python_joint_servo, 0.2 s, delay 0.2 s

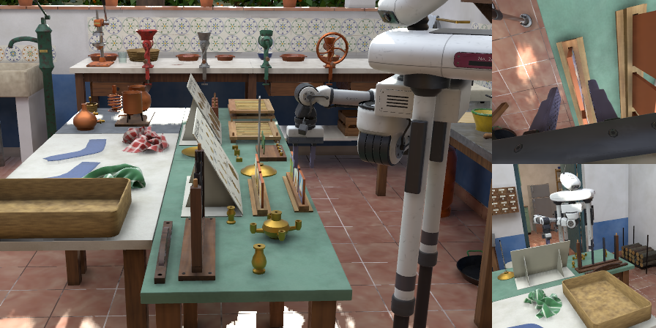R joints 100 96 -78 133 -78 95 -85, 529 -187 145, 1 -1 -100, 87 49 0, 40. Torso joints 568. Base. Camera -144 1582 690, 43 -86 -28, -89 -45 1
arm.servo_j([1.746, 1.669, -1.361, 2.325, -1.366, 1.652, -1.489])
arm.gripper.move(0.040)
torso.move(0.568)
base.move(0.000, 0.000, 0.000)

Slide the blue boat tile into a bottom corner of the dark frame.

arm.servo_j([1.738, 1.634, -1.460, 2.340, -1.462, 1.613, -1.479])
